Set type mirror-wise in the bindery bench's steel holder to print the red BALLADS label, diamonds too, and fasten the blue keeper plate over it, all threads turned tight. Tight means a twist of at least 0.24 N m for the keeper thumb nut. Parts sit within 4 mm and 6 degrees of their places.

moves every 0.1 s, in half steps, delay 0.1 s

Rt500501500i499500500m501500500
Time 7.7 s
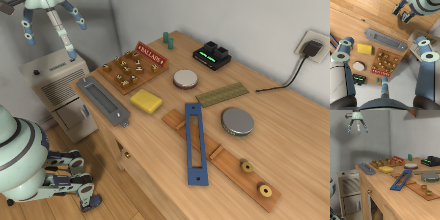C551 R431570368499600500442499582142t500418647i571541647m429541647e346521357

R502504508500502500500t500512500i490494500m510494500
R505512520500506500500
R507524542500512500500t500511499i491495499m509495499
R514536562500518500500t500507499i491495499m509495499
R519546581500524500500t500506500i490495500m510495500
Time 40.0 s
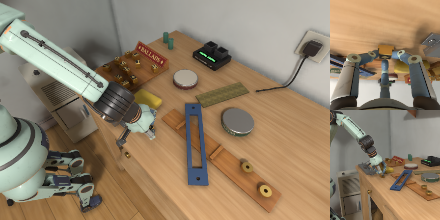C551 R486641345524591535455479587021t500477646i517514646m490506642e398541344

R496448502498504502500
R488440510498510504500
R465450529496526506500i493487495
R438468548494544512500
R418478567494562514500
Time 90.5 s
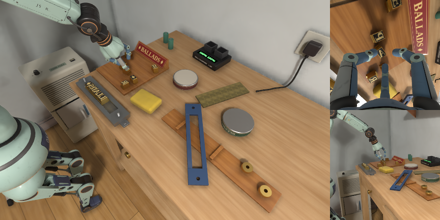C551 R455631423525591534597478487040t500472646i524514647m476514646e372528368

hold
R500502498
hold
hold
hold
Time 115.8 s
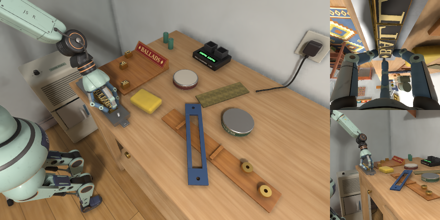C551 R449639366538586467590473533030t500475646i523515647m486508643e365525364

Rt500495501
Ri501500500
R500494500t500494501
R500480500
R500462500t500499501m497501501
R500448500t500502500i500499500m494503503
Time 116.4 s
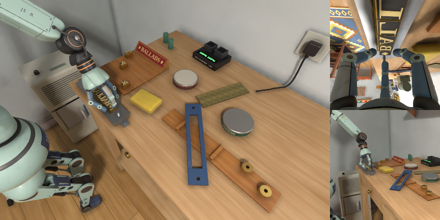C551 R449636366538587467591473533035t500469646i524516647m485509642e364525363

R500442498m493504504
R500442500i500499499m494504503
R500452500t500501500m496503502
R502468500m497502501
R502482500
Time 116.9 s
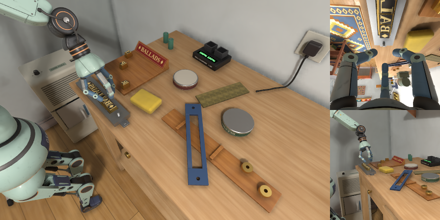C551 R449622366538587467590473533039t500472646i524515646m477513646e355523360

R500494500
hold
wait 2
B500498500
B501495501
B502491503
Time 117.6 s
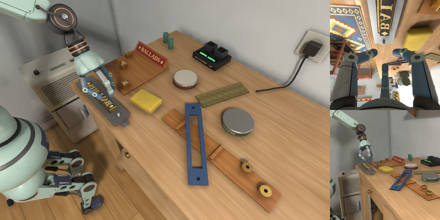C551 R449621366538587467591473533040t500472647i524515646m476514646e355522359

B502487504
B503483504
B503479504
B504476506
B504474507
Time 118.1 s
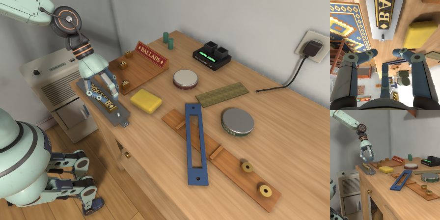C551 R454621362538587468590473534040t500472647i524515646m476514646e360522354

B505472507
B505469507
B506466508
B506465509
B506464509
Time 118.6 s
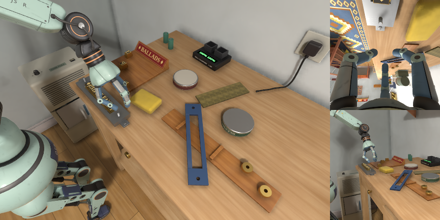C551 R466621353539587469589473536040t500472647i524515646m476514646e372522342

B506463509
B506462509
B507461509
B507462510
B506463509
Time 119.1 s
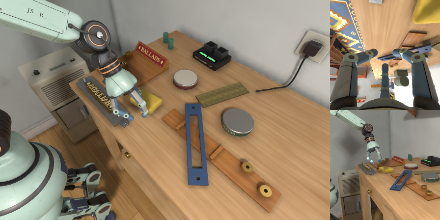C551 R480621343540587470588473539040t500472647i524515646m476514646e387522328

B506464509
B506465509
B506467508
B505469507
B504472507
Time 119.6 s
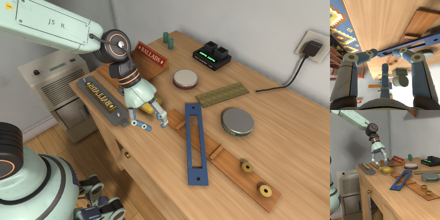C551 R495621333541587472586473542040t500472647i524515646m476514646e402522316

B504474507
B504477506
B504480505
B503484504
B502488503
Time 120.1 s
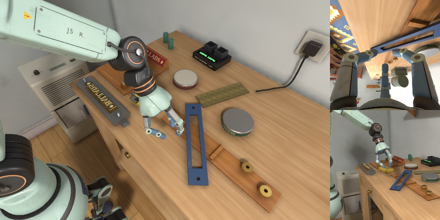C551 R505621327542587473585473545040t500472647i524515646m476514646e413522307

B501491502
B501494501
hold
hold
hold
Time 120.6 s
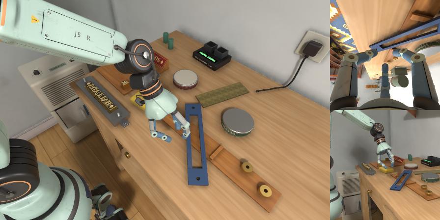C551 R509621325542587473585473545040t500472647i524515646m476514646e416522304

hold
hold
hold
hold
R510498505508504505500t500497500i502501500m497501500
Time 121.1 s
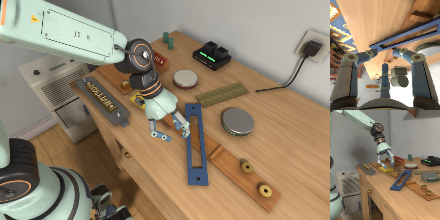C551 R508621325542587473585473545040t500472647i524515646m476514646e416522305

R525496511517512510500t500485500i513507500m487507500
R544500517526522519500t500474500i523513500m477513500
R560506525535530526500t500476500i522512500m478513500
R571524528541536531500
R573542528540538535500
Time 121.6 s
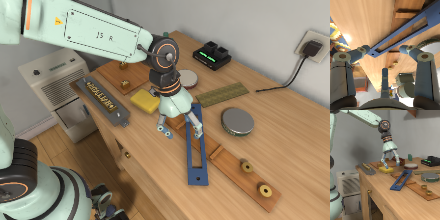C551 R517621329526595485594478526083t500449647i543525647m458524647e426525308

R560550525533530530500m498501500
R542548519524522523500
R521538510513514513500
R508528503
R502514500502502500500
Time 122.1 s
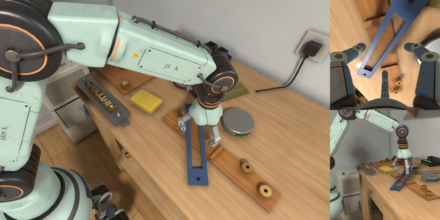C551 R530633336500600507600500498096t500444647i549528647m451528647e451536312

hold
hold
hold
hold
R500512500
R500524500
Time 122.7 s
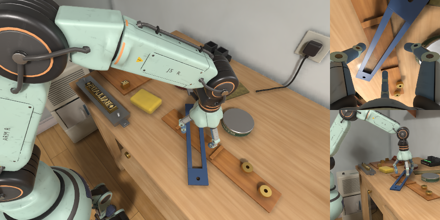C551 R530635336500600508600500497096t500444647i549528647m451528647e452537312

R500528502
R500528502502498498500
R500524500
R500520498500500500500
hold
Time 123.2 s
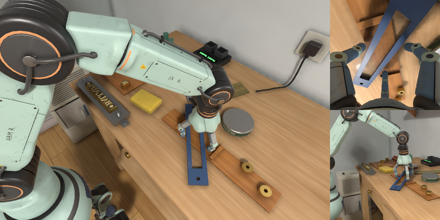C551 R530642336501600509600500498096t500444647i549528647m451528647e454538312

R500504500
hold
Rt500512500i489494500m510494500
hold
Rt500511500i489494500m510494500
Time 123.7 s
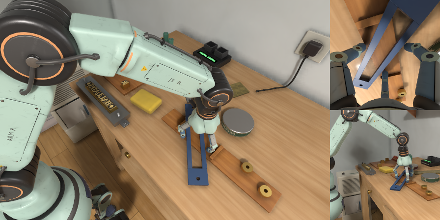C551 R530643336501600508600499498093t500446647i547527647m452528647e455539313

Rt500497500i490494500m510494500
Ri490493500m499500500
Ri490493500
Rt500506499i498498499m505498499
Rt500514498i489493496m515492497
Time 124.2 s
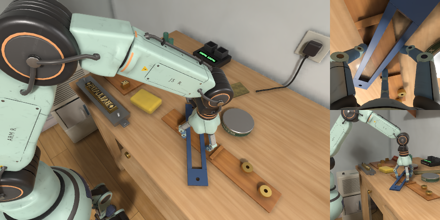C551 R530643336501600508600500498080t500447647i537522647m459523647e455539313

R500500500t500521497i481488493m523487494
Rt500521497i478486493m521487494
Rt500523496i478484493m521486494
Rt500523496m519487494
Ri481484493
Rm518487494
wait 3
Ri482483493m518486494
hold
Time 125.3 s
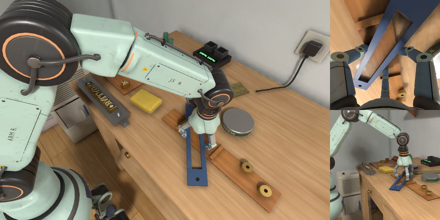C551 R530643336500600508600500498071t500450646i534522646m466521646e455539313

hold
R500480500
R500462500i482483494m517485494
R498444500
R494432501500498500500
R477436512498494500500
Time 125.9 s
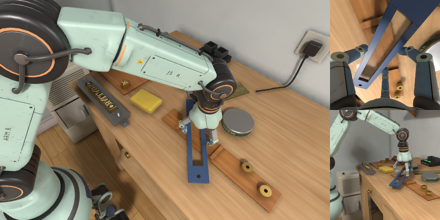C551 R530635336501600509600499498071t500450646i534522646m466521646e452537312

R453450525498490500500
R423470544498482500500i483482493m517484494
R399484557498476500500
R389490562496474500500
R387490562496474500500
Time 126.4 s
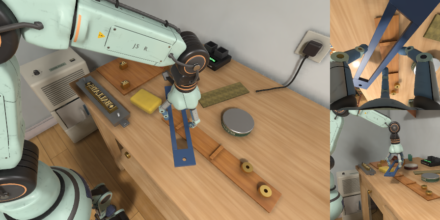C551 R511626346501600507599498513071t500449646i534521646m466521646e438529312

R384492564496474500500
R384494564498474502500
R384496564498472502500m515484495
R388498564498472502500
R386500564496474502500
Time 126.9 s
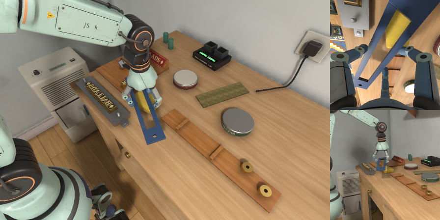C551 R479624364501600504592497538072t500449646i534521646m466521646e421524309

R386500564496474502500
R386502564498472502500
R388504564498474502500i483482494m515484494
R395504559498476502500
R408506554498478504500
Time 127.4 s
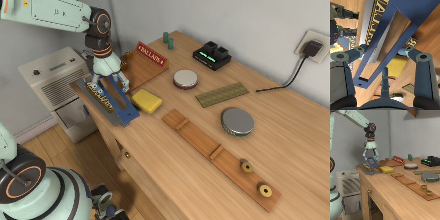C551 R449626381502600501580498560072t500449647i534521646m465520646e415523308

R429516541498484504500
R451526529500488502500
R474526515
R491522505500498502500
R500512500i484481494m514484494
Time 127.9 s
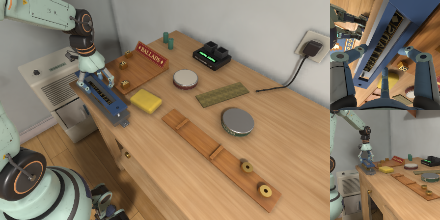C551 R434632389501600500573499569072t500449647i534521646m465520646e416524315

R500502500
hold
hold
hold
R498502500496500502500
R494506499494498501500
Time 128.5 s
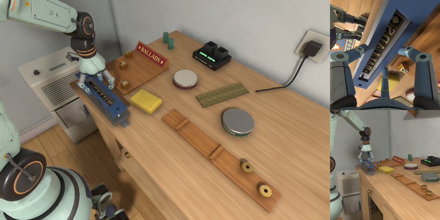C551 R434633389500600500573500569072t500449647i534521646m465520646e416524316

R494506499
R494504499496500502500
hold
Ri485481494m513484495
hold
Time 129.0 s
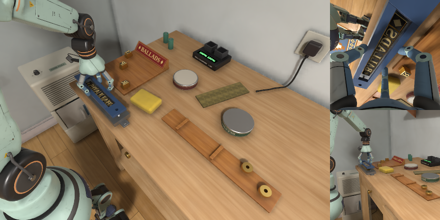C551 R433635389499600497572503569072t500449647i534521646m465520646e417525318

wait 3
R498498500
hold
hold
Rm512484495
hold
hold
R502502498
R502506498
R500508500
R500508500
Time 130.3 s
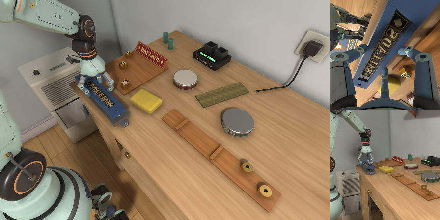C551 R433636388499600497572503569072t500448647i534521646m465520646e417525319

hold
hold
Rm511483495
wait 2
R498502500
R498508500
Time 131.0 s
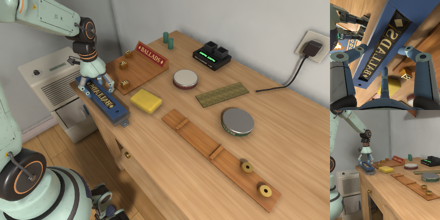C551 R433638388499600497572503569072t500448647i534520646m465519646e417526320

R498512500
R500512500
hold
hold
hold
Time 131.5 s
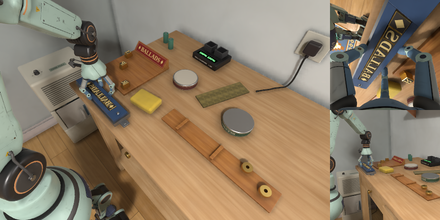C551 R433641389499600497572503569072t500448647i534520646m465519646e417526321

R500500498500500500500
R500502498502500498500
hold
R500504500
R500504500500500500500
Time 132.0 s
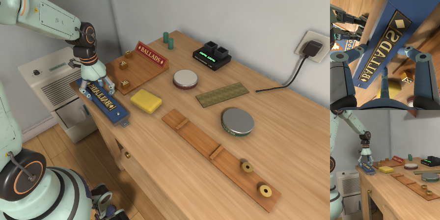C551 R433641388500600499572501570072t500448647i534520646m465519646e417526321

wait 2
R500506498t501519498i489487497m508488497
Rt500506499i496495499m503496499
Rt500499500i501501500m499501500
Rt500497500i503502500m497502500
R500504500t500496500i505503500m495502500
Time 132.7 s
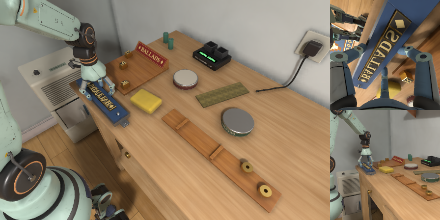C551 R433641388500600500572500570074t500446646i535520646m464519646e417526320

Rt500491500i516509501m485509501
Rt500493500i518510500m483510500
Rt500499500i519510500m483511500
Rt500505500m493505500
Ri501500500m501500500
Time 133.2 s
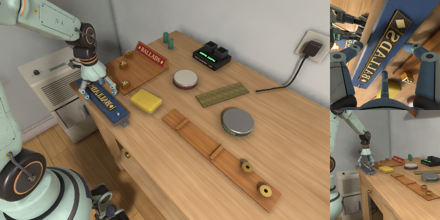C551 R433641388500600499572501570104t500438647i551529646m448529646e417526321

Ri495497501m505498500
hold
Rt500501500m503499500
Ri498499500m501499500
hold
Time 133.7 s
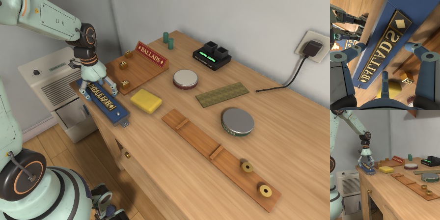C551 R433641388500600499572501570098t500443647i550528647m451529646e417526321

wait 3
R500498500t500505500i495497500m506497500
R500484500t500511500i490494500m511494500
R504470496i490494500m511494500
R524462484500498498500t500497500i490494500m511494500
R547462471500496500500t500492500i489494500m510494500
R573470454500494500500i489494500m510494500
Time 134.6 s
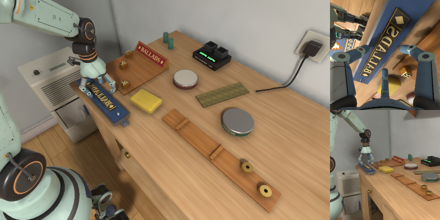C551 R435636387500600499571500570076t500451647i539522647m462522646e417525317

R595480440500494500500i490494500m510494500
R608484433498492500500t500508500i496498499m504497499
R610484432498492498500t500505500i496498500m503498500
R608486431498492498500t500512500m502499500
R610486432498492498500t500512500
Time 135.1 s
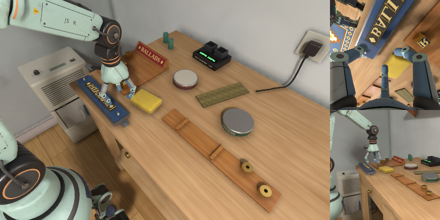C551 R460630372500600500567501574061t500449647i528516646m472516646e417523309

R612488432498492498500t500512500
R610490432498492498500t500512500
R610494432498492498500t500503499i496498499m503498499
R610496432498492498500t500509498i488493496m512493496
R612500430498492500500t500502500i499499500m501499500
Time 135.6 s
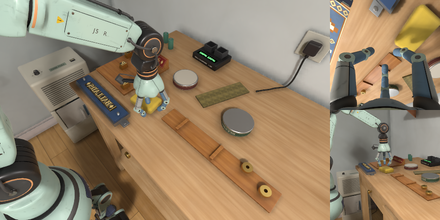C551 R490626353500600500561500579047t500465647i525515647m475515646e425525310

R612502432498492498500t500509498i493496497m507496498
R614506432498492498500t500502501i507504502m493504502
R612508432498492498500
R610510432498492498500
R610512432500492498500
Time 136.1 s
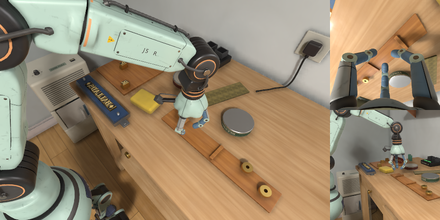C551 R521627334499600500555501584039t500470646i523513646m477513646e443532311

R610514434500492498500
R610516434498492498500
R603516439498492500500
R590514446498494500500
R575516454500494498500
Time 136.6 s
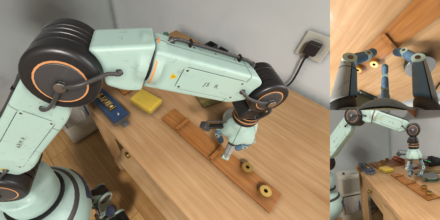C551 R551630316499600500548501588044t500470647i526515647m474515646e467547307

R556518466
R532522479498498498500
R515522492
hold
R500504500
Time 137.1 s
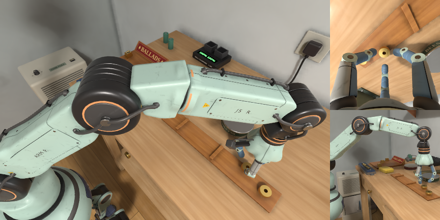C551 R564635308500600499545501589044t500470647i526515647m474515646e478559303

hold
hold
hold
R502510500502500500500
R502520498
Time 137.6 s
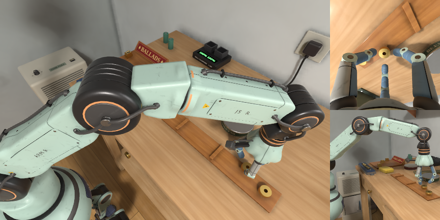C551 R564636308500600499545500589044t500470647i526515647m474515646e478559303

R502524496
R500522498500498500500
R500520500
R500518500
R500510500
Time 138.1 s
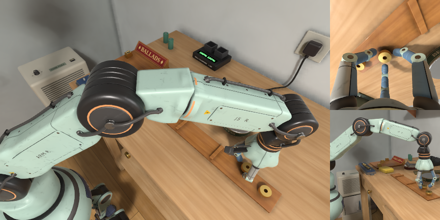C551 R564642307500600500544500590044t500470647i526515647m474515646e479560303

hold
Rt500506500i495497500m504498500
R500500500t500512500i490494500m510495500
Rm510495500
Rt500504499i495497498m505497499
